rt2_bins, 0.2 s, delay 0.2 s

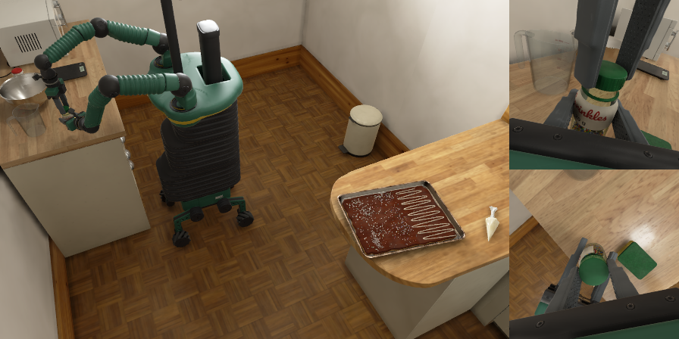R 617 -65 168, -1 0 -100, -36 -93 0, 42. L 627 -79 103, 48 -83 -29, -87 -50 0, 51. Base. Camera 281 1712 1383, -24 -63 -73, -93 36 0

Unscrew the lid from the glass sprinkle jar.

0 128 128 133 129 128 127 187 128 128 126 128 128 128 170 128 128 128
